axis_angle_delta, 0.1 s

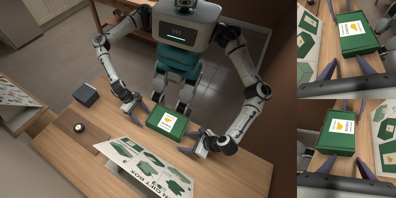R 511 -7 37, 4 57 -82, 100 -7 0, 80. L 532 245 37, -5 -57 -82, -100 8 0, 80. Base. Camera 824 215 850, -46 -28 -84, -47 88 -3

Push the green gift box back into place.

right position: 0.0 0.2 0.1; rotation: 0.68 -0.11 -0.73 0.4
left position: 0.1 0.0 0.1; rotation: 0.31 -0.09 -0.95 0.2
base: 0.0 0.0 0.0
